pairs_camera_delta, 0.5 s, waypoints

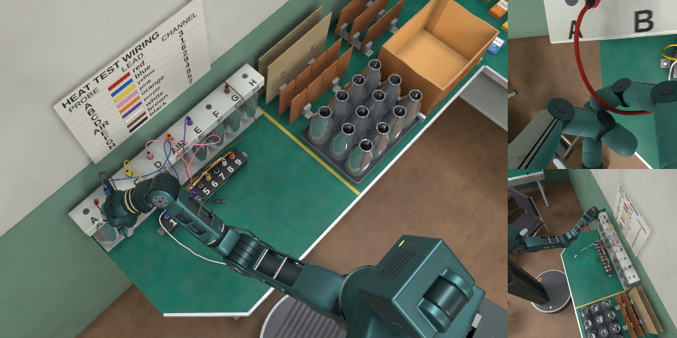R -367 141 1274, -42 40 82, 90 4 44, 12, tips 0 29 104, 6 4 132, -6 4 133. Base. Camera 1505, 1 -39 -92

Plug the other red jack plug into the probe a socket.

position x=-1 y=+0 z=-23 rotation rx=+0.8 ry=-0.6 rz=-8.9 grip=-12 thumb thumb_x=+0 thumb_y=+1 thumb_z=+2 index index_x=-9 index_y=-6 index_z=-8 middle middle_x=+9 middle_y=-5 middle_z=-8 | base forward=+0 left=+0 turn_left=+0.0
